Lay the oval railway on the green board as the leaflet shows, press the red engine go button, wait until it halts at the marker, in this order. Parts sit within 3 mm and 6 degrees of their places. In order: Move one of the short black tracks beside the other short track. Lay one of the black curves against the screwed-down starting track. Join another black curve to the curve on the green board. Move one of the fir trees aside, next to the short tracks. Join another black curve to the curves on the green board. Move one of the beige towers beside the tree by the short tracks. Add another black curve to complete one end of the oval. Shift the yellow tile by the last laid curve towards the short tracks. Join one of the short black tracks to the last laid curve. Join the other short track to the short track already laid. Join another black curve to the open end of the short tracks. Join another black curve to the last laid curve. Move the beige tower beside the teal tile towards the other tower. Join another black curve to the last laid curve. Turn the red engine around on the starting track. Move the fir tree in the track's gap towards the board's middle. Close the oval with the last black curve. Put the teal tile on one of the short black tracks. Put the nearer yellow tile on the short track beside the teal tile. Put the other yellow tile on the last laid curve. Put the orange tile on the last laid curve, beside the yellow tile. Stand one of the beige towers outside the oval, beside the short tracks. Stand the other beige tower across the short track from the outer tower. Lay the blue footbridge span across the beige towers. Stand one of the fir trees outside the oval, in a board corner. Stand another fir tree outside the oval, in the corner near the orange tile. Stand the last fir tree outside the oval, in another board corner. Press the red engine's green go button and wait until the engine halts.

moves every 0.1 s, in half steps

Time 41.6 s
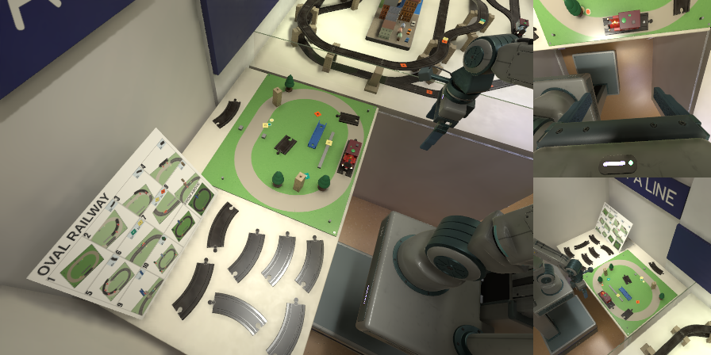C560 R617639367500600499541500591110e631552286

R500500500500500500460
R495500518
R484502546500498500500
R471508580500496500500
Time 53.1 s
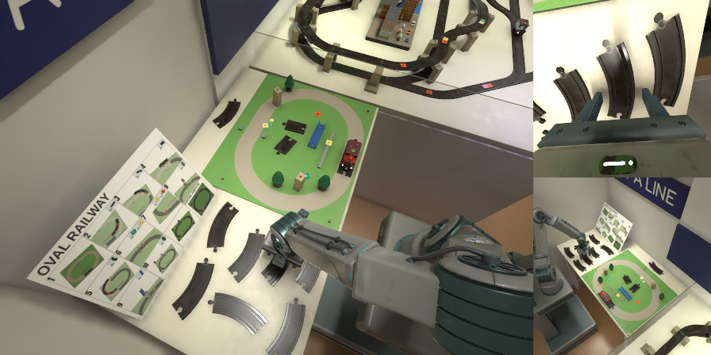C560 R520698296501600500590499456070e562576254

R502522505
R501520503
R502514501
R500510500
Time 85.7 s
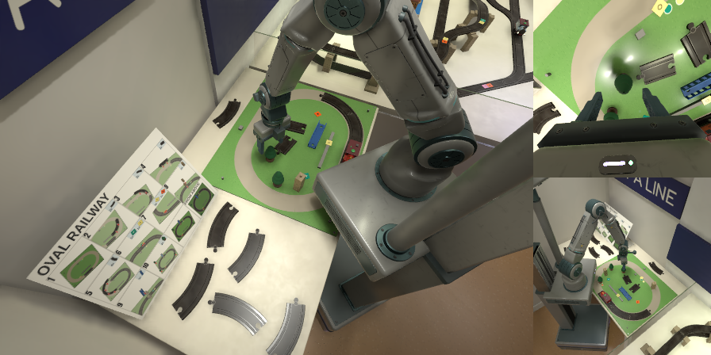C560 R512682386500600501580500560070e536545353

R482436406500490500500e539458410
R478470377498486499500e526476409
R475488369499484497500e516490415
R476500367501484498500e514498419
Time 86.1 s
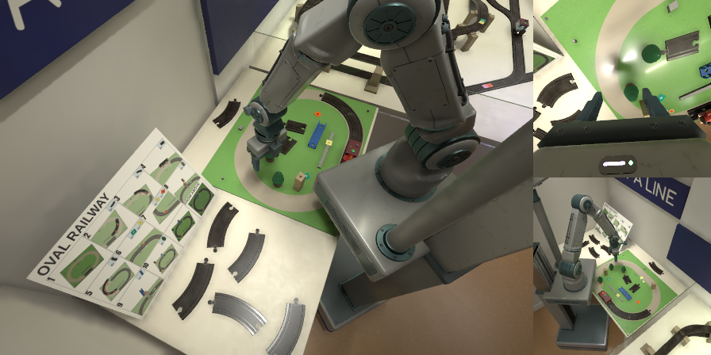C560 R507673362500600501573499568070e542539335

R476500367500486500500e514500419
R479500366498486499500
R478498368498484499500
R476500367500484500500
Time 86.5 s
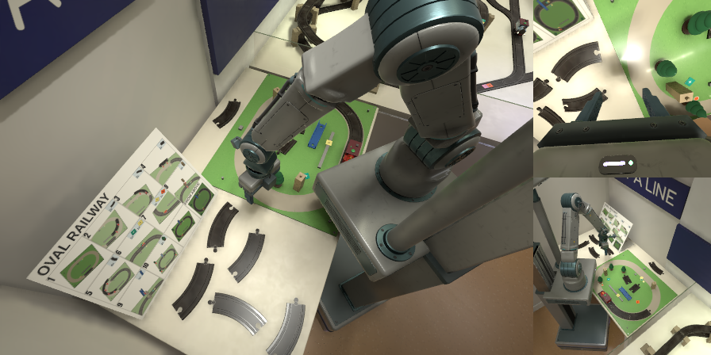C560 R503673338501600501567499574070e545539319

R476500367499486502500
R477502365498486499500
R476504367498486499500
R478510368498484499500e512532427
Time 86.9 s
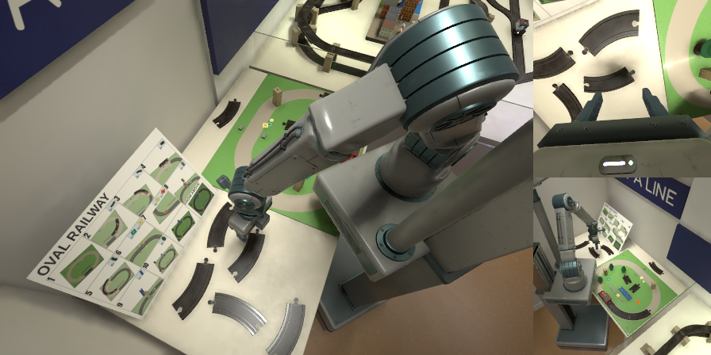C560 R498674311501600501559499581070e549543305

R478516368499484502500
R479524371499486502500
R478532372500486500500e491548445
R479544378498486499500e477554458
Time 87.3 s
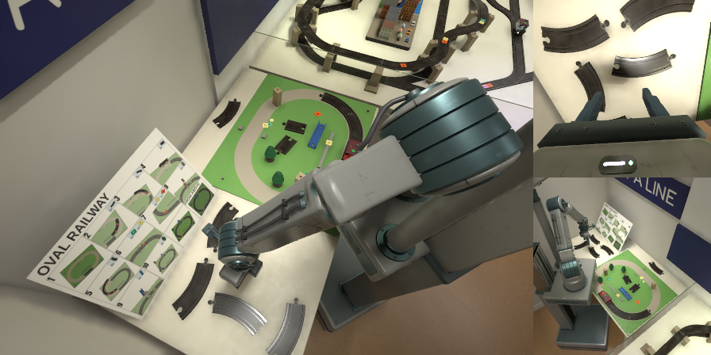C560 R493679282501600502549498587070e549552291

R479554387498488499500e471560466
R484564407497490501500e468564471
R488568430499492502500e471564473
R492562460
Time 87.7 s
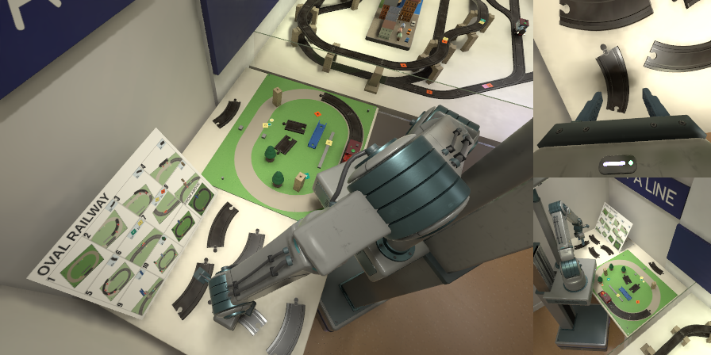C560 R490691265501600501544499590070e544564284

R497550480500498500500
R498530495
hold
hold
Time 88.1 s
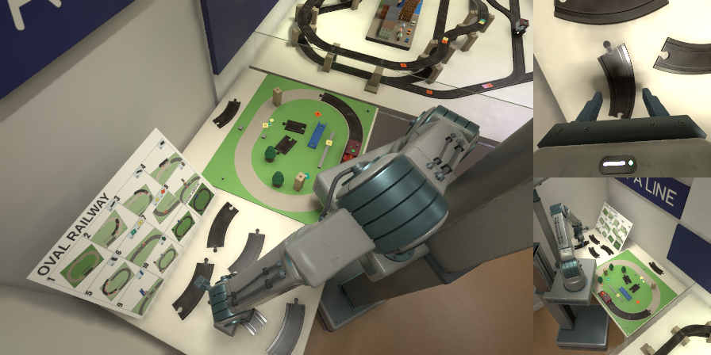C560 R490698263501600501543498590070e541570282

hold
hold
R499510502
R498520504
R498526504
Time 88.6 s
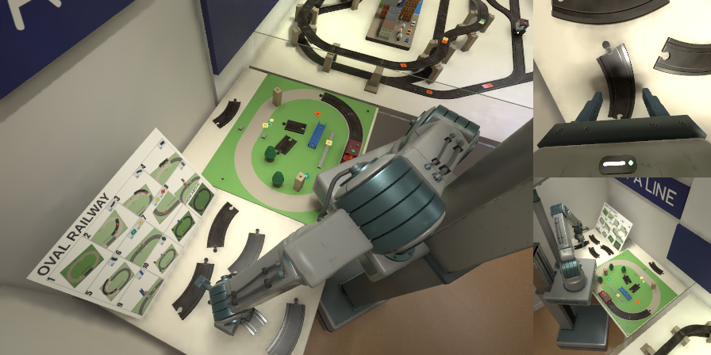C560 R490699263501600501543499590070e541572282

R499524502
R500518500
R500510500
R500504500
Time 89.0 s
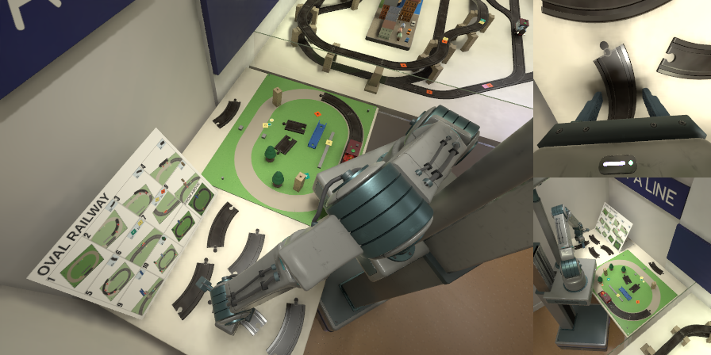C560 R490703263501600501543499590070e539574281

hold
hold
R500500500500498500472
hold
hold
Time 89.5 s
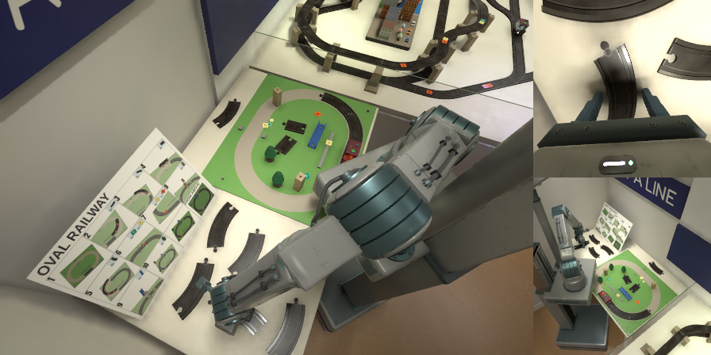C560 R489704263501600501542499591070e539575281

hold
hold
hold
hold
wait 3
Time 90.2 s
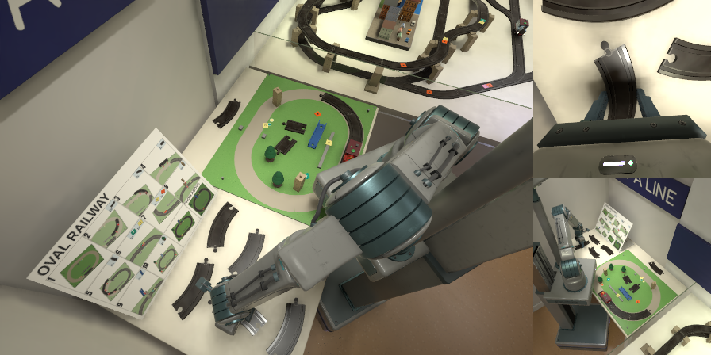C560 R489704263501600501542499591051e539575281

R502470505
R506442514
R513416543499498502500
R521414575500496500500
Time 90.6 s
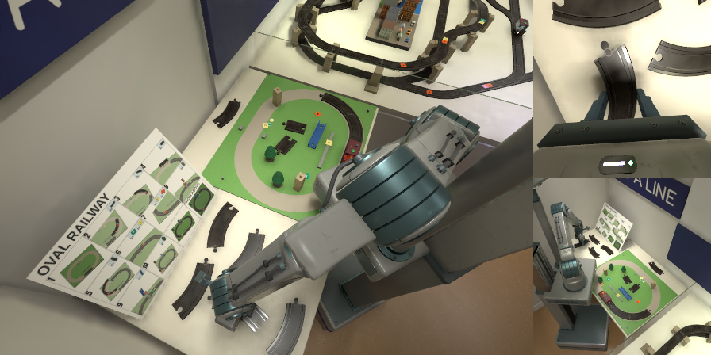C560 R491694267500600501542499591051e542566285

R527422601500494500500
R534438618501494498500
R538454627501492498500
R539464630501492498500
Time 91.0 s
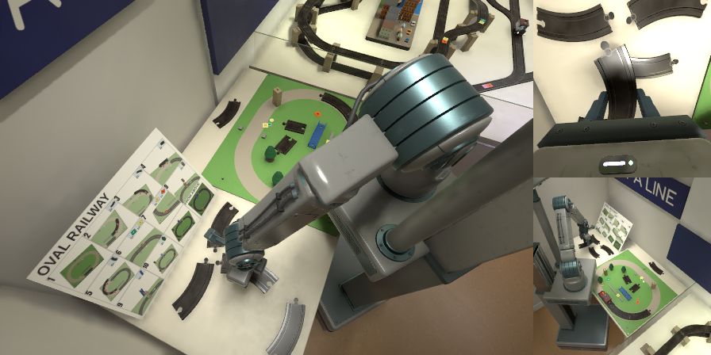C560 R497681289500600500538499593051e545549300

R538474632500492500500
R538482632500494500500e504458577
R539490634501494498500
R539494634501492498500
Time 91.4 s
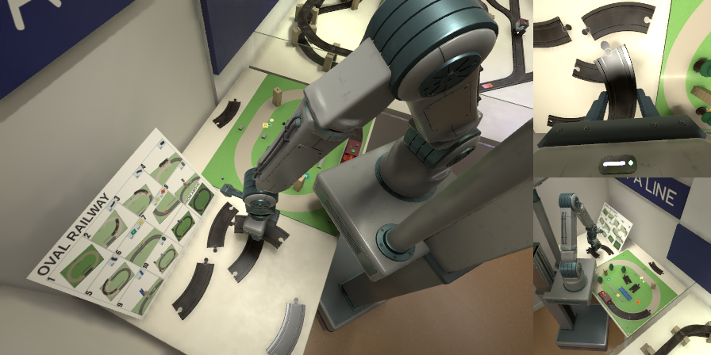C560 R504677312500600500534500594051e546540316

R540498637502492501500
R540498637502492501500
R541500635501492498500
R540500633501492498500
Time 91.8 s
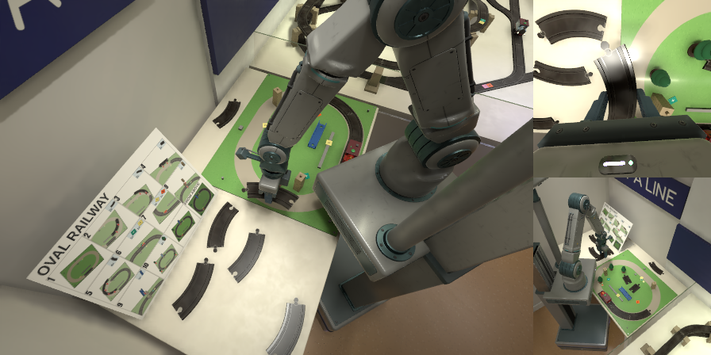C560 R512676339500600500528500596051e546536336

R539500634500492500500
R539500634502494501500
R541500635502494501500
R539500634501492498500
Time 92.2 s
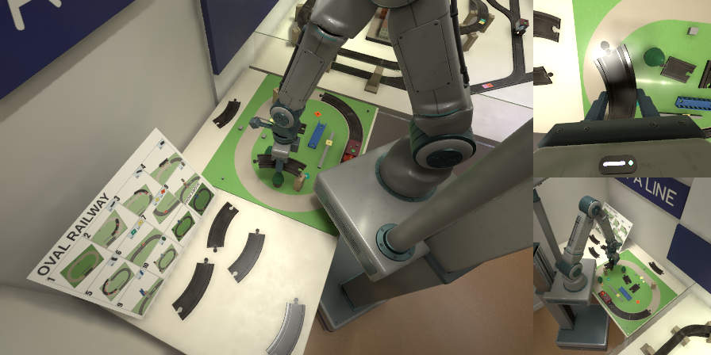C560 R520676370500600500522500597051e548535355

R541498635501492498500
R541500635500492500500
R542500634502494501500
R541500635500494500500
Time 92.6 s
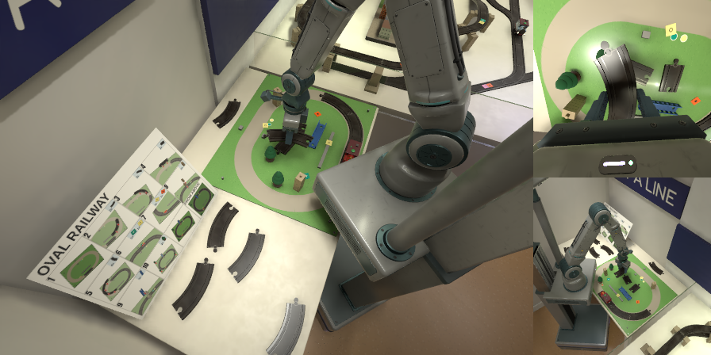C560 R529676397501600500517500599051e554536374

R539498634500492500500e530516571
R539500634500492500500e531520569
R540500633502492501500
R542500634503492499500
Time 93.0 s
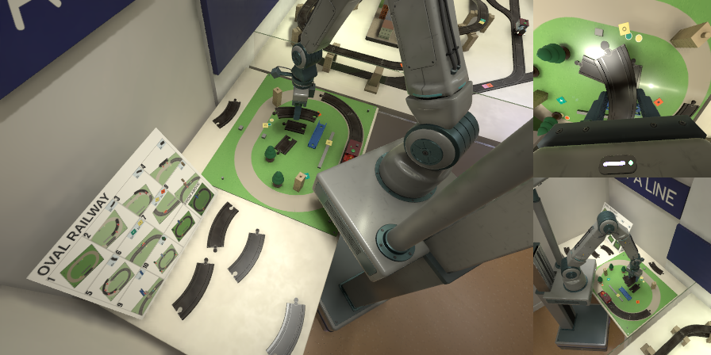C560 R536676424500600499512500599051e561541389

R542498634500492500500
R539498634500492500500
R539500634500492500500
R538506632502492501500
